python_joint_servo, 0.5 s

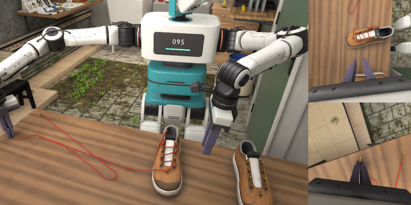R joints 96 71 -121 47 -71 73 100, 417 -676 12, 0 0 -100, -80 60 0, 4. L joints 111 27 -110 78 -64 78 136, 539 123 167, 0 -14 -99, -100 0 0, 24. Torso joints 318. Base. Camera 1118 31 695, -83 -11 -54, -14 99 1
right.servo_j([1.675, 1.235, -2.121, 0.829, -1.232, 1.267, 1.742])
right.gripper.move(0.004)
left.servo_j([1.930, 0.466, -1.918, 1.357, -1.124, 1.369, 2.379])
left.gripper.move(0.024)
torso.move(0.318)
base.move(0.000, 0.000, 0.000)

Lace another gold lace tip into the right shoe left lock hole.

right.servo_j([1.676, 1.237, -2.120, 0.832, -1.233, 1.267, 1.743])
right.gripper.move(0.007)
